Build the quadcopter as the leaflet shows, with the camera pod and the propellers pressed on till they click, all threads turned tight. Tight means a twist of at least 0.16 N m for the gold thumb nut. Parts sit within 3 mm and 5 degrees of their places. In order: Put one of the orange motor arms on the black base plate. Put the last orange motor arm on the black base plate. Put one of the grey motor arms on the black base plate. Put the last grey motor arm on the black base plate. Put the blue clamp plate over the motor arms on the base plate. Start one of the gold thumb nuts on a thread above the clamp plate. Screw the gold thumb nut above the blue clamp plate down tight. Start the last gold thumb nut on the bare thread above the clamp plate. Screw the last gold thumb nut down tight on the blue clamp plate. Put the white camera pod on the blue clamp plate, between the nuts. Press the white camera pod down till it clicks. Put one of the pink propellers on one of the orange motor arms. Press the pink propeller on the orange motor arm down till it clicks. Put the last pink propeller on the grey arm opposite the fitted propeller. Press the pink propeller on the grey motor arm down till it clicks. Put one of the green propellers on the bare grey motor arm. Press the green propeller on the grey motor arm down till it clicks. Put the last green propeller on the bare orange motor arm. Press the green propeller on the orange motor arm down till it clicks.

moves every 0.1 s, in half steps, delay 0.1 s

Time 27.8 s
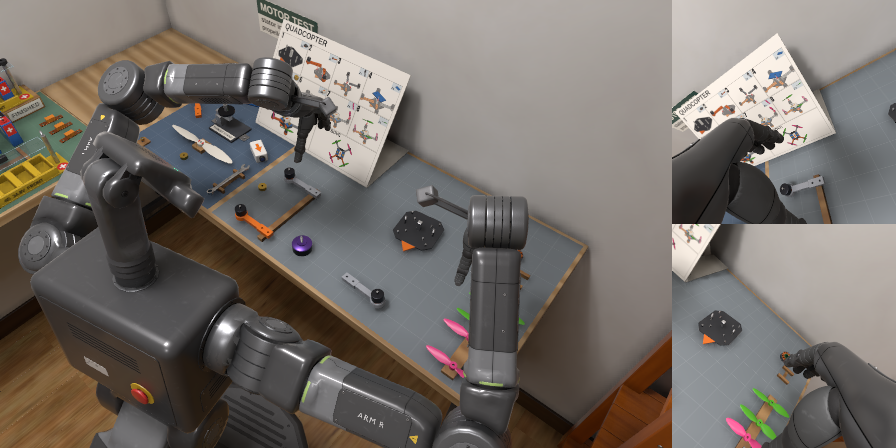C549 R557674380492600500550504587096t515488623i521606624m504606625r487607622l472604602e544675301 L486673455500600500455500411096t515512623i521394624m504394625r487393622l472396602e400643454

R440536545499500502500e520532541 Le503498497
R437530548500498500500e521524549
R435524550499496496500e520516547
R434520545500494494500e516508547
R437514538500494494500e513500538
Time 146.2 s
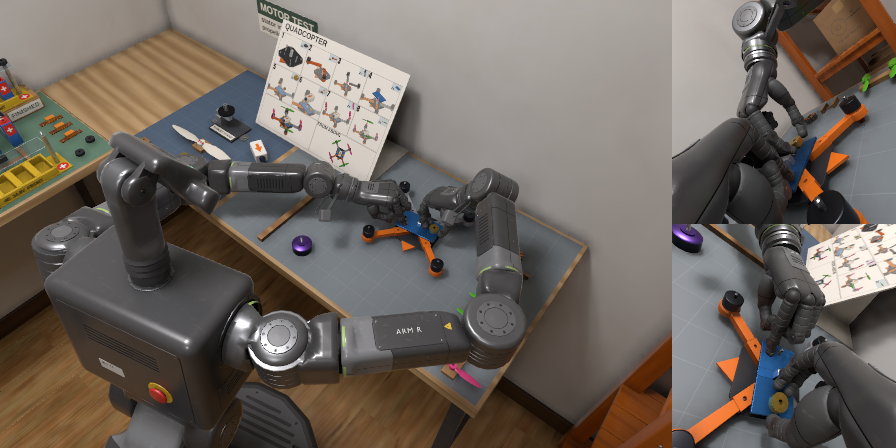C549 R556724438500600499429501570027t515526624i523568626m506567625r490540566l478539559e560680349 L538727445560580490421560513000t521456580i517450625m506457574r490460566l478462560e413704457

R497498503500378500500t500505500i500493499m500495500 Li500501499
R497498501498402499500t500502500i500493499m500496500e461490603 Li500501499
R498498499499426497500t500500499i500498499m500495500 Li500501499
R501496498499438497500m500495500 Li500501499
R500498500499444497500m500495500e470480551 Li500500499
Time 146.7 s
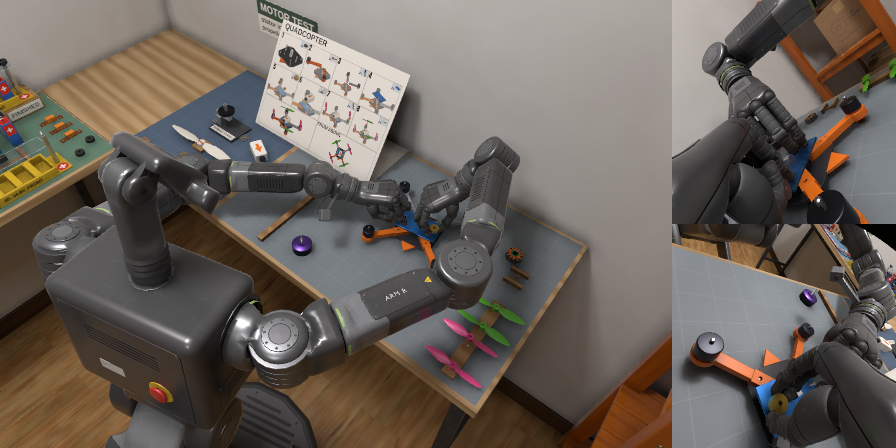C549 R556724438499600501401499486017t515529625i524560626m506560625r490540566l478539559e552680376 L538727445560580490421560513000t521456580i517450625m506457574r490460566l478462560e413704457

R500498500499464497500t500504499i500498499m500500499
R502498501501484498500t500506499i499497499m500500499r500500498l501500498
Rr500500497
R501498498r500500497l500500497
Rr500501498
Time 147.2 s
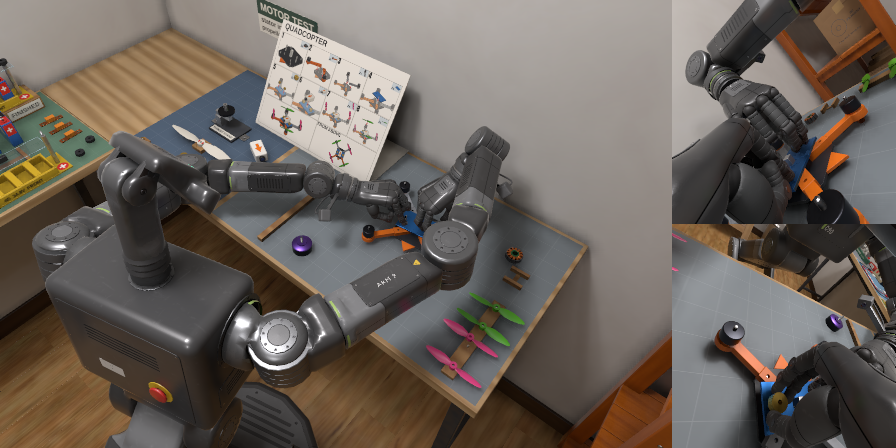C549 R556724439500600501408500460015t516530624i524561625m506559625r490540564l479539558e549678383 L538727445560580490421560513000t521456580i517450625m506457574r490460566l478462560e413704457

Rm500498499r500501498l500501498
R500498500500528500500
R500500500500574500500e534500436 Li500500499
R501500498500612500500r500500499l500500499
R501498498500628500500i500496499
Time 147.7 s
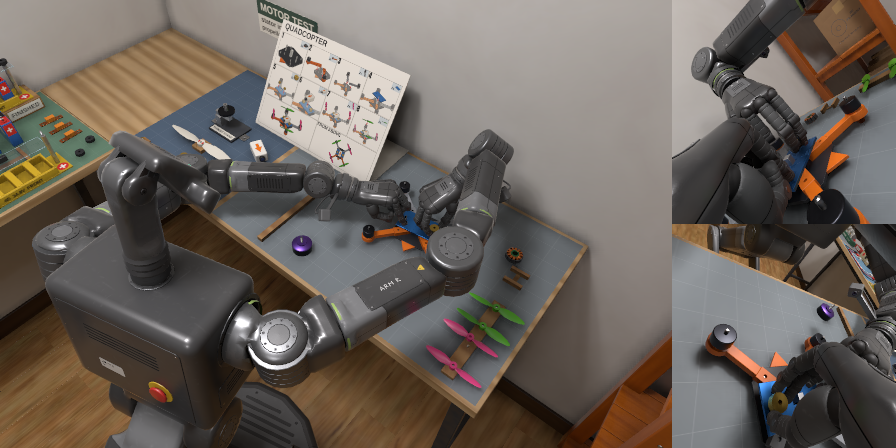C549 R556724439500600500402500480015t515530624i524561625m506559625r490541561l479540555e552678377 L538727445560580490421560513000t521456580i517450625m506457574r490460566l478462560e413704457

R501498498500632500500t501505499m500497499r499501498e540500364
R500498500502628501500l500500499
R498498499504620501500e515486387
R498498499504608501500
R498498499502598501500
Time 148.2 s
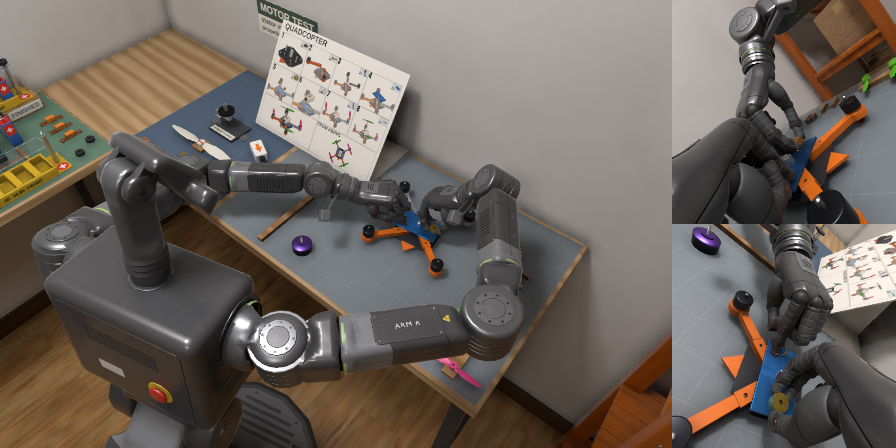C549 R556724438501600500444501583014t514531624i524560625m506560625r490542559l478540554e560677343 L538727445560580490421560513000t521456580i517450625m506457574r490460566l478462560e413704457

R498498499502594501500
R497498501502590501500
R497498501502588501500t503504499m500496498e499484489
R497500501500588500500 Li500499500
R497498501500592500500e498476525
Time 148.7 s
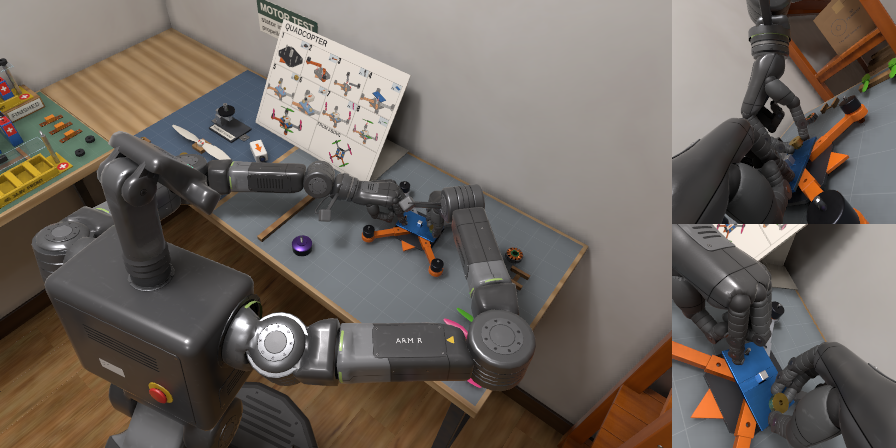C549 R556724438500600500518500598014t514531624i524560625m506559625r490542559l478540554e560674337 L538727445560580490421560513000t521456580i517450625m506457574r490460566l478462560e413704458

R497498501500598500500
R497498501500608500500
R497500501498616499500e490466592
R497498501499626497500
R497498501499630497500
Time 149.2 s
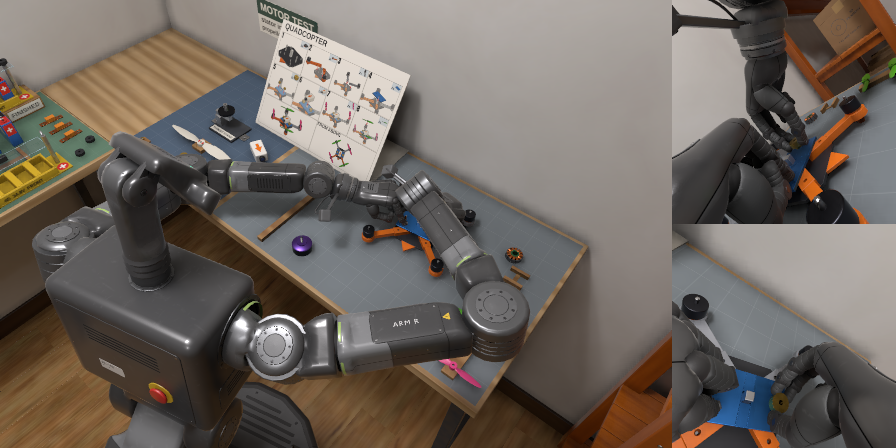C549 R556725438498600501583501556014t515531624i524560625m506559625r490542559l478540554e559669348 L538727445559580490421560513000t521456580i517449625m506457574r490460566l478462560e413704457

R497498501498632499500e464484619
R497498501498628499500m500497499e458484612
R497498503496592499500t501502500i500499500m500499500e463480578
R497498501498546499500t500499500i500501500m500501500
Ri500501500m500501500
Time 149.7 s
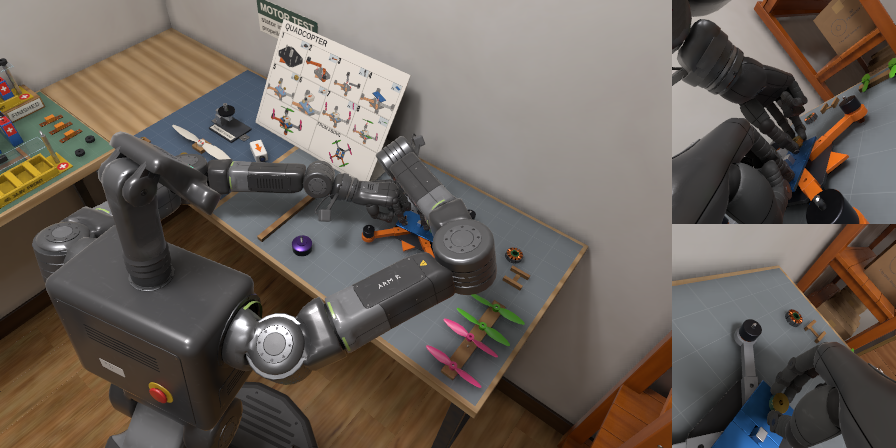C549 R556725438500600501591501458015t515530624i524560625m506560625r490542559l478540554e551664373 L538727445560580490421560513000t521456580i517449625m506457574r490460566l478462560e413704457

R498500499500498500500t500498500i500502500m500501499
R497498501498458499500t500497500i500502500m500502500
R499498502500410500500t500497500i500503500m500503500
R501498498500380500500t500499500i500503500e533500401 Li499500499
R499498497501370498500i500502500m500501499
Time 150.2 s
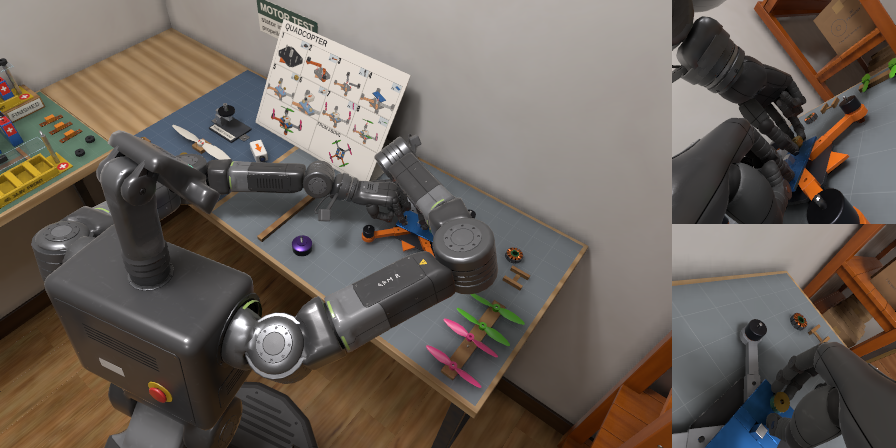C549 R556724439499600500598501479022t515527624i525563625m506564625r490542559l478540554e553663369 L538727445560580490421560513000t521456580i517449625m506457574r490460566l478462560e413704457

R498498499501372498500i500502500m500503500r500500502l500500502
R500500500500376500500i499502500l501498503e522532391
R500500500502384501500 Li500501499
R500498500502394501500t500499500r500500502l501499503
R500498500502404501500r500500502e506520451
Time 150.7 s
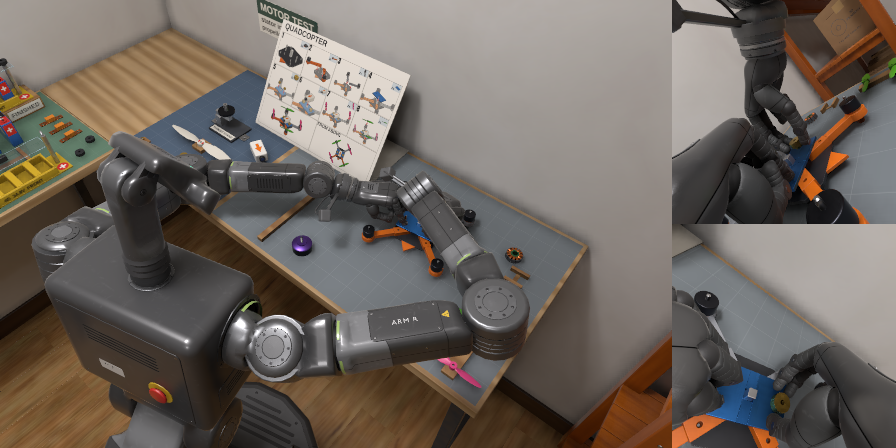C549 R556725438500600500558500582025t515527624i524567625m506567625r490542561l479539557e560670340 L538727445560580490421560513000t521456580i517449625m506457574r490460566l478462560e413704457

R502498501502410501500r500500502
R502500501502414501500r500500502l500500501
R502500501500416500500l500500501
R501498503500414500500
R499498502500408500500r500499501e504536539
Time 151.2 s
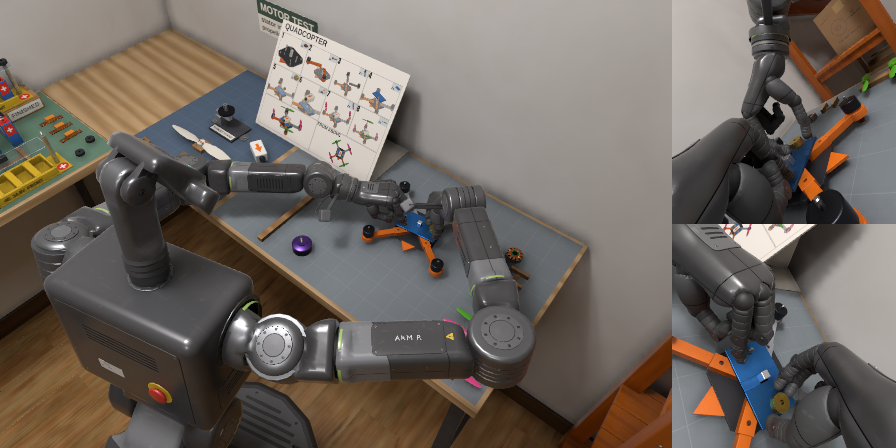C549 R556724438500600500486500599026t515526624i524567625m506567625r490542564l478539559e560673338 L538727445560580490421560513000t521456580i517449625m506457574r490460566l478462560e413704457

R499498502500404500500e502548556
R498502499500392500500r500499501
R499498502500378500500t500502500i500497500m500497500
R497500501500370500500t500504500i500495500m500495500
R497498503500372500500i500495500m500495500
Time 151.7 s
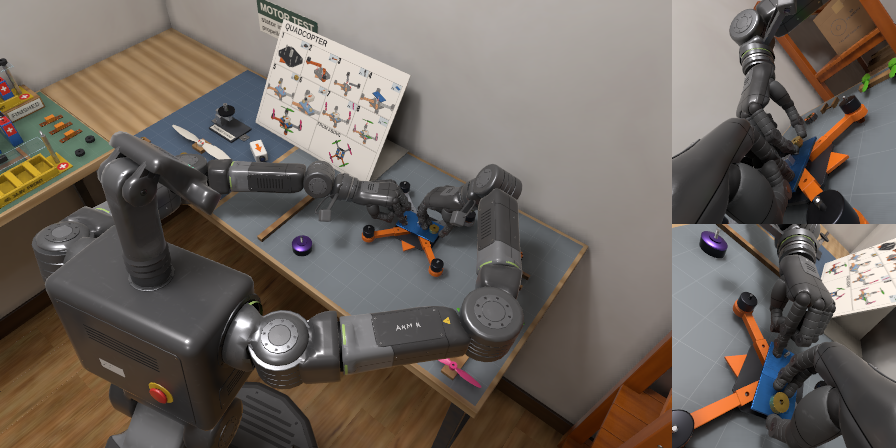C549 R556724438500600500419500559025t515527624i524567625m506567625r490540566l478539559e559680353 L538727445560580490421560513000t521456580i517450625m506457574r490460566l478462560e413703457

R497500501500396500500t500504500i500495500m500495500 Li500500499
R500500500501420498500t500499500i500495500m500495500
R500498500499434497500i500495500m500495500
R500498500499438497500t500501500i500499500m500500499e468476557
R500498500499458497500t500506499i499497499m500499499r500500499l501501499
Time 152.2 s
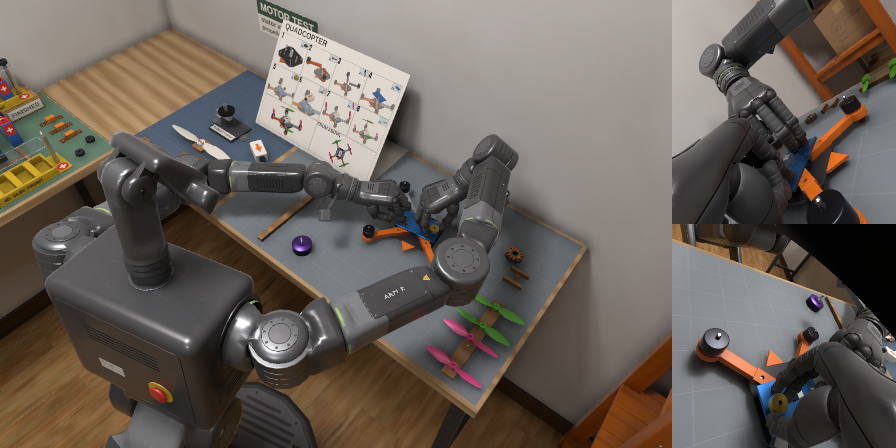C549 R556724439499600501402499478017t515528624i524560626m506558626r490540566l478539559e551681378 L538727445560580490421560513000t521456580i517449625m506457574r490460566l478462560e413703457

R503498499t500507499m500499499r500500497l501501498
Rt500505499l501500497
Ri499496498r500500497l500500497
hold
R500498500500518500500t501505499i500495498r500501498
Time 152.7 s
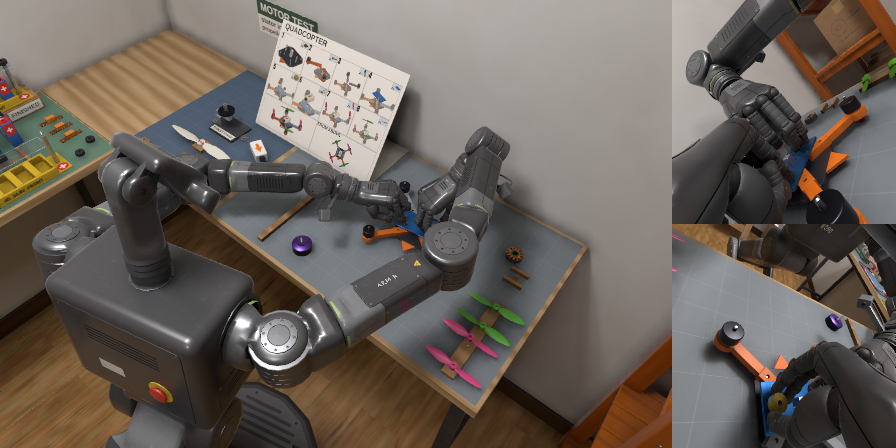C549 R556724439500600500408500460015t515530624i524561626m506558625r490540563l479539556e549678382 L538727445560580490421560513000t521456580i517449625m506457574r490460566l478462560e413704457

R500500500501564498500r500501498l500501499e531498441
R501500498500606500500m500498499
R501498496500626500500r500501498l500501499
R501498498501630503500m500497499e542500364
R501498498502630501500
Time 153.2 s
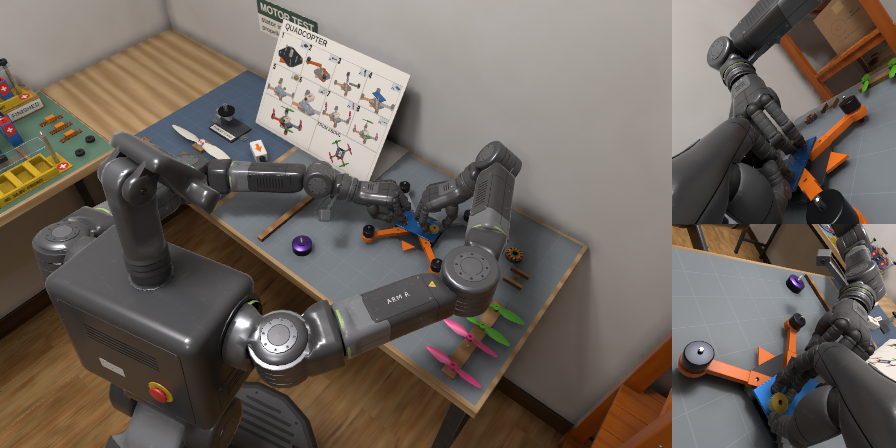C549 R556725439501600500404501529014t514530624i525560625m506559625r490542559l478541554e558679360 L538727445560580490421560513000t521456580i517449625m506457574r490460566l478462560e413703457

R499498497501624503500e517486381
R499498497501612503500
R498498499502600501500t504505499l501500499
R496498499502594501500
R496498499502590501500
